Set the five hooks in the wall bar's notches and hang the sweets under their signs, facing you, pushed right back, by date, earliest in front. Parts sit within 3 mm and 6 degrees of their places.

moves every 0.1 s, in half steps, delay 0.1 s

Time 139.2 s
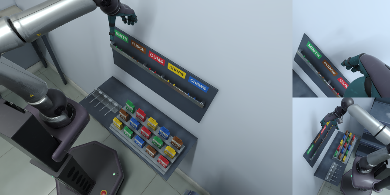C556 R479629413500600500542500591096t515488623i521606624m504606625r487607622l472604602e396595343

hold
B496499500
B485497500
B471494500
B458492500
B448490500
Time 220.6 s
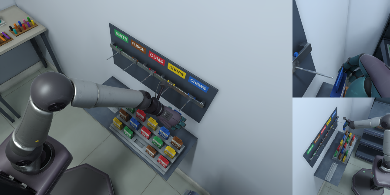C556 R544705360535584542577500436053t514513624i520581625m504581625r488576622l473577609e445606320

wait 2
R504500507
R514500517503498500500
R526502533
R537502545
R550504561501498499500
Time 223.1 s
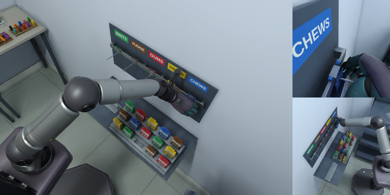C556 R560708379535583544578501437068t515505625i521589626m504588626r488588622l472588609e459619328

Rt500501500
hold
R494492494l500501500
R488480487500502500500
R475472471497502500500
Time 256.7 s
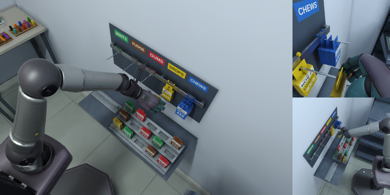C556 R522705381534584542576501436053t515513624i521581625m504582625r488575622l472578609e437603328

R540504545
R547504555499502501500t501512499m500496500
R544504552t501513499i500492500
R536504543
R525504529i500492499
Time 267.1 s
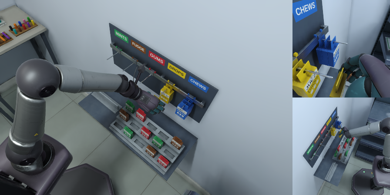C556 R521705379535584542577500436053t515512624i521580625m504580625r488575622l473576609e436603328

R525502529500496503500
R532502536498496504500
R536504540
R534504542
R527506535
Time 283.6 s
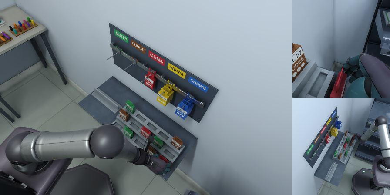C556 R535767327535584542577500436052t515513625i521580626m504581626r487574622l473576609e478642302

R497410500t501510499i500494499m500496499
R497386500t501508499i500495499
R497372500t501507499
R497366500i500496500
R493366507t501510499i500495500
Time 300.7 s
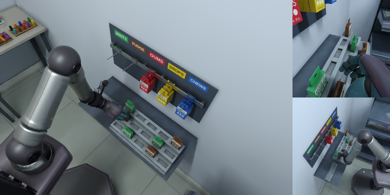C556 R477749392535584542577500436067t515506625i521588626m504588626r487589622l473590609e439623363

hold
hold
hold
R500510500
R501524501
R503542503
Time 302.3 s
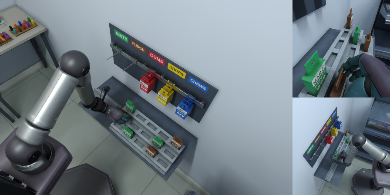C556 R478761393535584542577500436054t515512624i521581625m504581625r487577622l473579609e443634370

Rt501514498i500491499m500493499r500498500l500497500
R500492497t501514498
R500480497
R500458497t500512499i500493500
R500436497t500510499i500494500m500495499e488446462
R500412497t500509500i500495500
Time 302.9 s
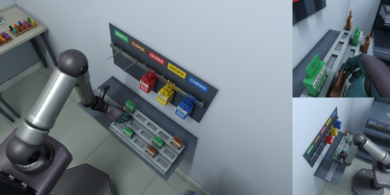C556 R478757393535584542577500436052t515513624i521580625m504580625r487575622l473576609e442632368

R500390497t500508500m500496500
R500376500t500507500i500496500
R498368504
R493370515t500507499m500496499
R488374534
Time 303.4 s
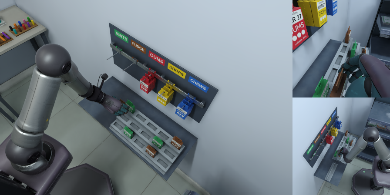C556 R478734393535584542577500436053t515512625i521580626m504580626r487575622l473576609e435614354

R480386555
R474396574t500509499
R475410587
R484422593
R498440582
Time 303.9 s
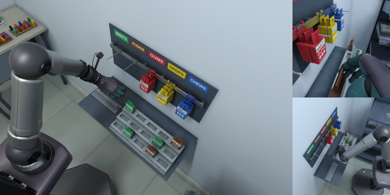C556 R473712407535584542577499436053t515512624i521580626m504580626r487575622l473576609e425604344

R510460562
R515476539
hold
hold
hold
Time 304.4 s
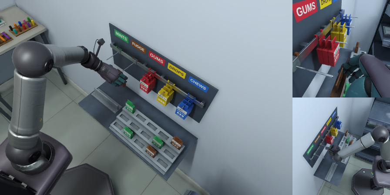C556 R475705418535584542577500436053t515512624i521580626m504580626r487575622l473576609e426605346

R501500499
hold
R503500500t501508499i499496499
R508500506
R517500515501498499500
R528502529t500509500i500495500
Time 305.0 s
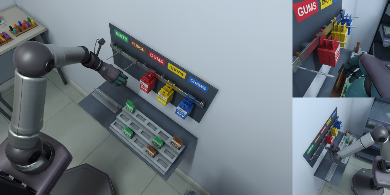C556 R476705418535584542577500436053t515512624i521580625m504580626r487575622l473576609e426606347

R540504542501498499500t500510500
R552506558501498499500
R562506568
R559506565
R548506553501500499500
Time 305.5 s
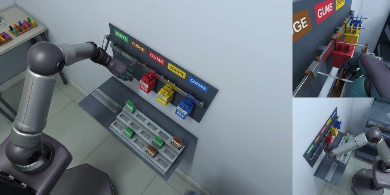C556 R485706430535583543578499437053t515512625i521580626m504580625r487575622l473576609e431611353

R536504538t500509499
R523504525
R514504514t500508499
R506502506
hold
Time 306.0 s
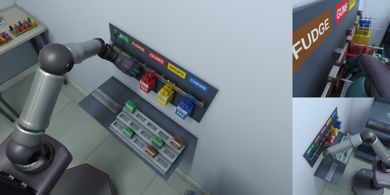C556 R492708437536583543578499437053t515512624i521580626m504580625r487575622l473576609e435617359

hold
Rt500507500i500496500m500497500
Rt500502500i500499500m500499500
Rt500499500i500501500m500501500r500501500l500501500
Rt500497500i500503500m500503500r500504500l500504500
Rt500495500i500505500m500505500r500506500l500506500
Rt500494500i500507500m500507500r500513500l500512500
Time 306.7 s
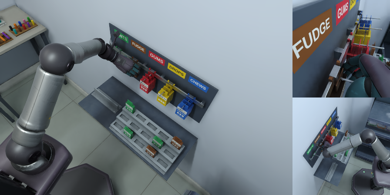C556 R492708437536583543578499437056t515510624i521582626m504582626r487576622l473577609e435618359

Rt500496500i500505500
Rt500499500
Rl500502500
hold
R499496496
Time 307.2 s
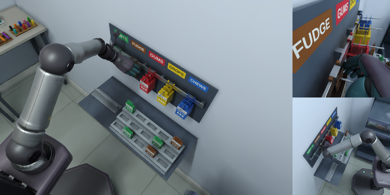C556 R492708437536583543578499437067t515506624i521588626m504588626r487588622l473589609e435618359

R493488490
R485478481499502501500
R473470465
R460468450498502504500
R444476429
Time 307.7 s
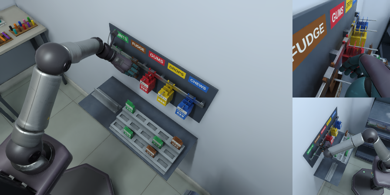C556 R489704434536583542577499436067t515506624i521588626m504588626r487588622l473588609e434615357

R430488412
R427500398
R436506390m500499500
R476514388
R518522391
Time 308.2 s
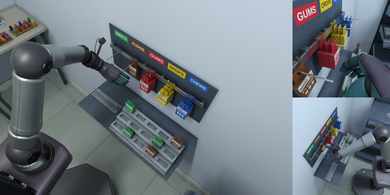C556 R475703415535584542577500436067t515506624i521588626m504588626r487588622l473588609e426605345

R562528400
R587530406
R600530410
R601530412
R602532413
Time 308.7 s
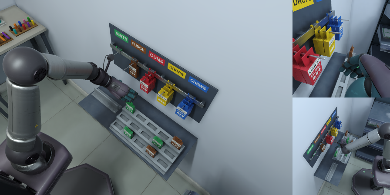C556 R490709395535584542577500436067t515506624i521588626m504588626r487588622l473588609e426601336

R602532413
R602532413
R602530413e551516484
R602532413
R602530413
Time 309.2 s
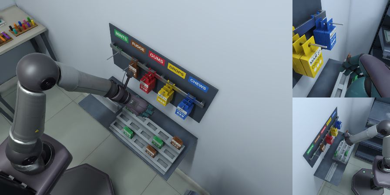C556 R511716378534584542577500436067t515506624i521588626m504588626r487589622l473588609e434603333

R602532413
R602532413
R602530413
R601532415
R598540417
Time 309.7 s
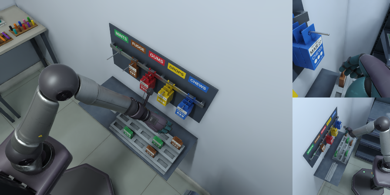C556 R533723361534584542577500436067t515506624i521588626m504588626r487589622l473588609e446609330

R592554423
R578574440
R560588459e581576467
R536582480
R517562492
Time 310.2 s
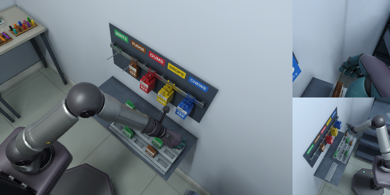C556 R551737348534584542577501436067t515506624i521588626m504588626r487589622l473588609e462621324

R506534497
hold
hold
hold
hold
R499510501
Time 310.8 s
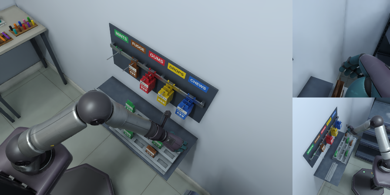C556 R552743347535584542577500436067t515506624i521588626m504588626r487589622l473588609e468628322

R500522503
R500540503
R500550503t500505500i500495500m500495500r500496499l500497500
R499550501i500491500l500497500
R499542501t500505500i500496500m500495500r500495500l500498499
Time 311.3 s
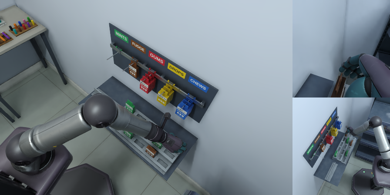C556 R553750348534584542577500436063t515508624i521586626m504585626r487587622l473586610e471632322

R499524499t500504500i500496500m500495500r500495500
Rt500501500i500499500m500499500r500493500l499500498
Rt500505500i500496500m500499500r500494500l499495499
Rt500511499i500494499m500498499
R497500500t500515499i500493499m500497499
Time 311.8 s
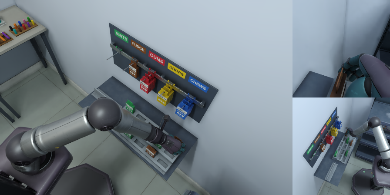C556 R553754348535584542577500436055t516511624i521581626m504582626r487578621l472581609e474636322

hold
Rt500515498i500491499m500494499r500497500l500497500
hold
R499492499
R499478499t500513498
R497456497t500511499i500492499m500495499
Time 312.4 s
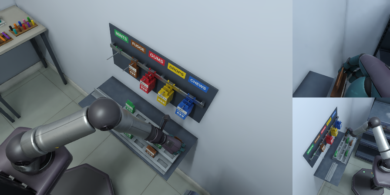C556 R553754348534584542577500436052t515513624i521580625m504581625r487575622l472576609e474636322

R496432496t500510499i500493499
R493408493t500509500i500494500m500496500
R489388494t500508500
R476378501e423414515
R460378516t501508499e413414522
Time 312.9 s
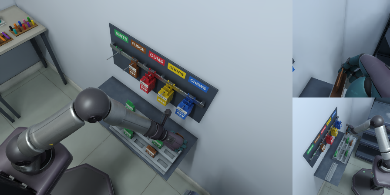C556 R552738347535584542577500436053t515512625i521580626m504581626r487574622l472576609e466626323

R438398537i500496499m501497499
R418426559t501507499
R404452573m500498499
R398468581t500509500i499495500m500497500
R395474584t501512499i499494500
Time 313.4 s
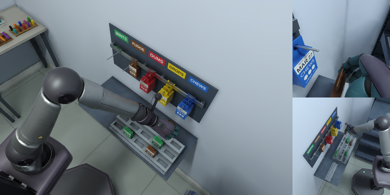C556 R538721357535584542577500436053t515512624i521580625m504581625r487574622l472576609e449610329

R395478584t501513499i500493500m500496500
R395478584t501512499
R395478584t500510499
R395478584t500509499i500494499m500496499
R393478585t500507499
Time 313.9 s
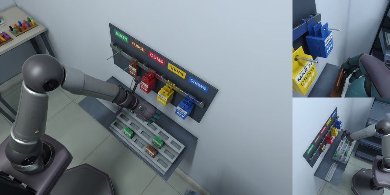C556 R516716375535584542577500436053t515513624i521580626m504581626r487574622l472576609e437605334

R395478584i499495500m500497499
R396478585i499496500
R396478585t501509500e473496515
R396478585t501510499i500494499
R396478585t501511499m500496499
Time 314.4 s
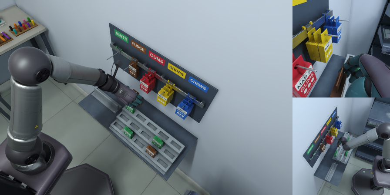C556 R494712393535584542577500436053t515512624i520580626m504581625r487574622l472576609e428602337

R396476585
R406478584
R426478582
R456480573
R487482559t500509500m500497500
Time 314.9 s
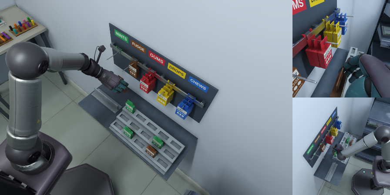C556 R475707411535584542577500436053t516512624i521580625m504580625r487574622l472576609e424603343

R506488538
R509492519
hold
hold
hold
hold
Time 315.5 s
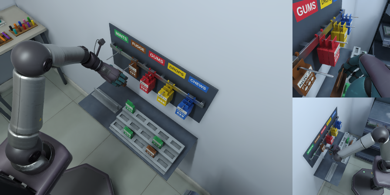C556 R475705418535584542577500436053t515512625i521580625m504581626r487574622l472576609e425605347

hold
Rt500509499i500495500
R502500496
hold
Rt500508499
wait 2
R507500504
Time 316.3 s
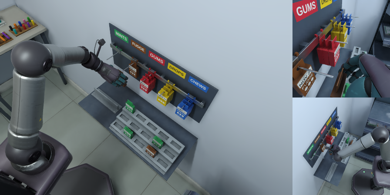C556 R475705418535584542577500436053t515512624i521580625m504581626r487574622l472576609e425605347

R514500514
R523502525499502501500
R532502533
R540504545
R548504553499500501500
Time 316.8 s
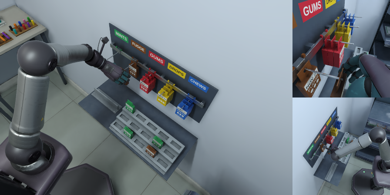C556 R479706422534584541577500436053t515512624i521580625m504581626r487574622l472576609e427607349

R546504551
R539504540
R528504529
R519504520
hold
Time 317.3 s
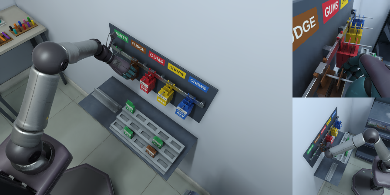C556 R487707432534585540576500436053t515512624i521580625m504581626r487574622l472576609e432614356

hold
hold
R501498499
hold
hold
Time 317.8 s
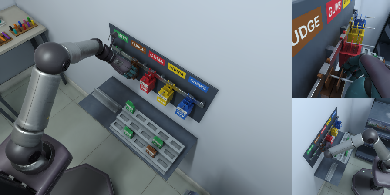C556 R488707433534585540577500436053t515512624i521580625m504581626r487574622l472576609e433615357

R500500497t500505500i500497500m500498500
Rt500501500i500499500m500499500
Rt500498500i500502500m500502500r500502500l500502500
R500498497t500496500i500504500m500504500r500504500l500504500
Rt500494500i500507500m500507500r500511500l500511500
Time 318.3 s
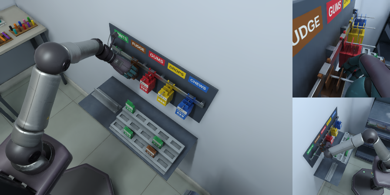C556 R488708433534585541577500436056t515510624i521582626m504582626r487575622l472577609e433615357

Rr500512500l500512500
Rt500497500l501509500
Rl501503500
hold
hold
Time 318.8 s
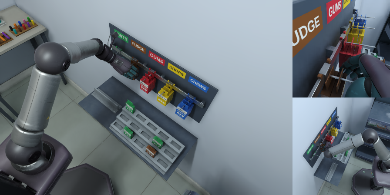C556 R488708433534585540577500436068t515505624i521588626m504588626r487588622l473590609e433615357

R497494494t500501500
R490486487501500499500
R481476474
R467470460503500497500
R452470441
R435482421
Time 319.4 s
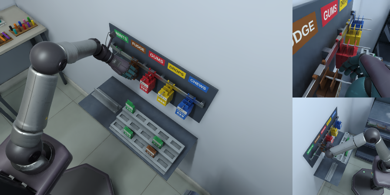C556 R486705430535584541577500436067t515506624i521588626m504588626r487588622l473590609e431612354

R432494399
R446510383
R475520375
R514530376
R545534379
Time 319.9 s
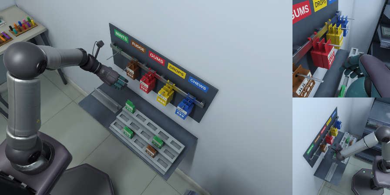C556 R474704410535584542577500436067t515506624i521588626m504588626r487588622l473590609e423602341

R564538381
R571538383
R571540383
R572538384
R572538384500500500500
